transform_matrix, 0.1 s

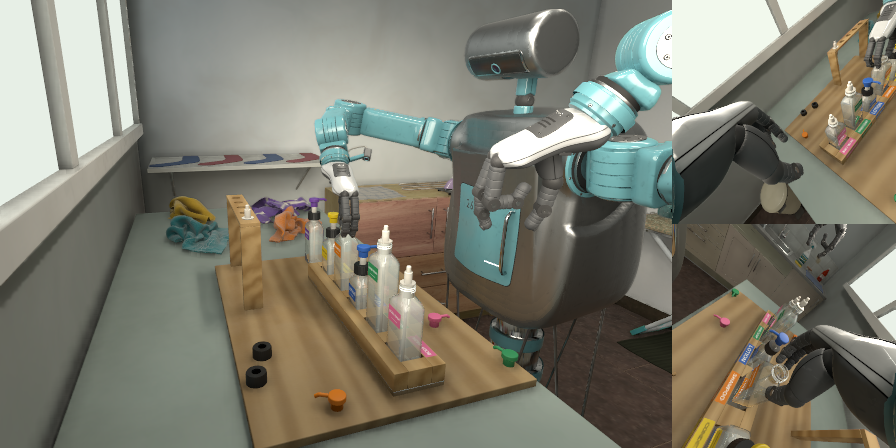R 440 -65 187, 1 3 -100, 16 99 3, 38, tips 15 20 124, 24 73 126, 6 74 125. L 386 347 312, -6 -20 -98, -95 30 0, 25, tips 15 -19 124, 15 -74 125, 7 -44 74. Base. Camera 749 745 447, -32 -90 -28, -94 33 2
right matrix: -0.987 0.164 0.007 0.440 0.164 0.986 0.033 -0.065 -0.001 0.033 -0.999 0.187; gripper: 0.038; thumb: 0.015 0.020 0.124; index: 0.024 0.073 0.126; middle: 0.006 0.074 0.125
left matrix: -0.296 -0.953 -0.061 0.386 -0.933 0.302 -0.197 0.347 0.206 -0.002 -0.979 0.312; gripper: 0.025; thumb: 0.015 -0.019 0.124; index: 0.015 -0.074 0.125; middle: 0.007 -0.044 0.074
base: 0.000 0.000 0.000

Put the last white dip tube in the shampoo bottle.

right matrix: -0.983 0.181 0.007 0.447 0.181 0.983 0.033 -0.067 -0.001 0.033 -0.999 0.203; index: 0.024 0.074 0.126
left matrix: -0.296 -0.953 -0.060 0.386 -0.933 0.302 -0.197 0.347 0.206 -0.002 -0.979 0.312; thumb: 0.015 -0.018 0.124
